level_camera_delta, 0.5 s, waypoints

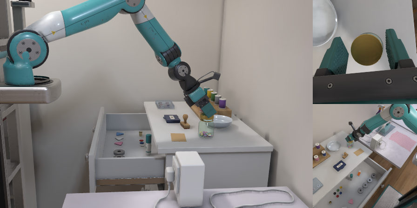R 204 304 1161, 62 78 5, 8 0 -100, 60. Camera 1229, 1 24 97, 100 -2 0

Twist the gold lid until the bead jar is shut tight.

R499490500498502539480
